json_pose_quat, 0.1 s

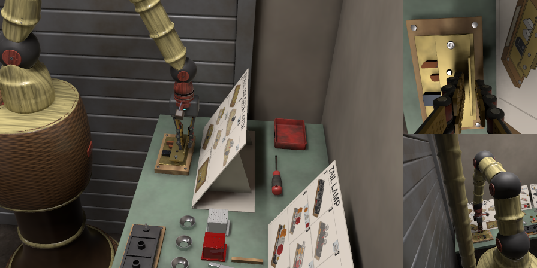R 529 23 63, 0 -1 -100, 100 -6 0, 16. Base. Camera 646 -1299 1078, -4 80 -59, 100 5 0
{"arm": {"position": [0.529, 0.023, 0.063], "rotation": [0.004, 0.729, 0.684, -0.003], "gripper": 0.016}, "base": [0.000, 0.000, 0.000]}

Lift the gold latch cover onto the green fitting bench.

{"arm": {"position": [0.528, 0.023, 0.063], "rotation": [0.005, 0.728, 0.685, 0.000], "gripper": 0.000}}
